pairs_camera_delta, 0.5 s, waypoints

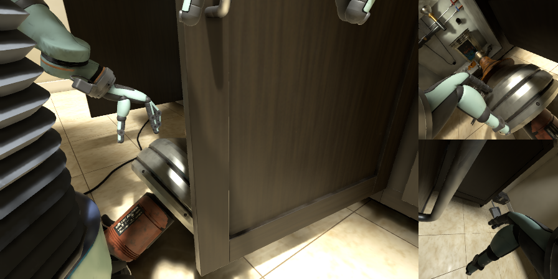R 36 -84 163, 3 91 42, 98 5 -19, 81, tips 13 -10 103, 18 89 104, 3 90 105. L -145 -18 567, 16 92 35, -82 32 -47, 67, tips 13 10 103, 17 -67 109, 6 -70 107. Camera 494, -3 -91 -42

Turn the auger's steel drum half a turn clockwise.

R: position x=+0 y=+1 z=+0 | L: position x=-29 y=+10 z=+69 rotation rx=-9.6 ry=+8.4 rz=-2.8 grip=+14 thumb thumb_x=+0 thumb_y=+0 thumb_z=+0 index index_x=+0 index_y=-22 index_z=-4 middle middle_x=-2 middle_y=-18 middle_z=-1
